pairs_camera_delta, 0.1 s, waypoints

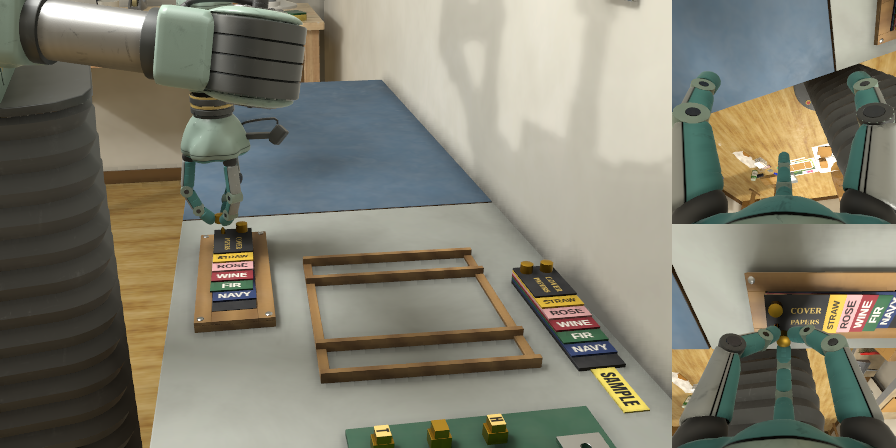R -168 -15 1043, 1 92 40, -38 37 -85, 11, tips 0 -13 147, 11 7 146, -13 7 147. L -221 -276 1233, 0 91 40, 31 38 -87, 142, tips 0 82 147, 71 -41 147, -71 -41 147. Base. Camera 1295, -1 -91 -40

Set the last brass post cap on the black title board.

R: position x=-1 y=-5 z=+8 rotation rx=+0.6 ry=-0.1 rz=+0.4 grip=-11 thumb thumb_x=+0 thumb_y=+10 thumb_z=-5 index index_x=-9 index_y=-5 index_z=-5 middle middle_x=+12 middle_y=-9 middle_z=-7 | L: position x=+0 y=+0 z=-1 rotation rx=+0.0 ry=+0.0 rz=-0.1 | base forward=+0 left=+0 turn_left=+0.0
